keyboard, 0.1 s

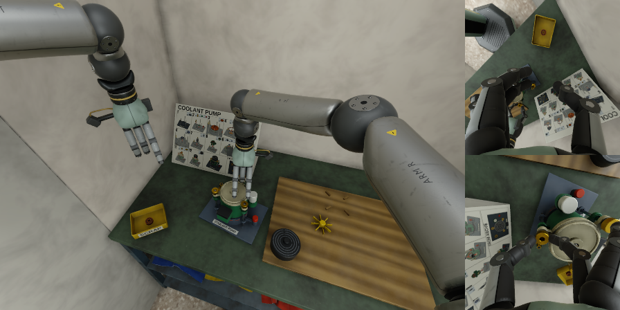R 38 603 493, -1 100 0, -8 0 -100, 20, tips 0 -20 146, 23 102 129, 0 18 147, -23 102 129. L -259 405 445, 0 100 0, -50 0 86, 35, tips 0 27 145, 23 -26 146, 0 -26 146, -23 -103 129. Base. Head -1 45. Camera 1632, 0 71 70, 100 0 0

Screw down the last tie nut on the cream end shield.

R> r1 e12 x15
